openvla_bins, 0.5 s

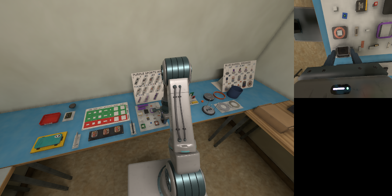R 138 181 875, 0 71 70, -25 -68 69, 48. Base. Camera 771, 0 -72 -70

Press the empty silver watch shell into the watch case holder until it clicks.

128 121 121 128 128 128 93 128 128 128
